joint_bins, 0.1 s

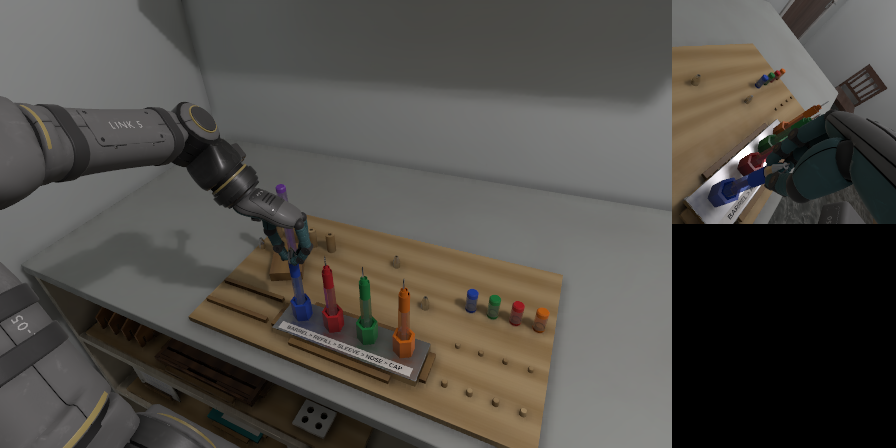R joints 84 -30 103 109 -7 72 104, 400 94 957, 0 0 -100, 14 -99 0, 4, tips 11 31 104, 21 48 106, 5 48 105. Torso joints 492. Base. Camera 23 -215 1354, 69 42 -59, 46 -89 -9

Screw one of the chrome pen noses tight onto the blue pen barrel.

142 121 134 117 138 143 142 0 128 128 128 128 128 128 128 127 128 128 128 128 128
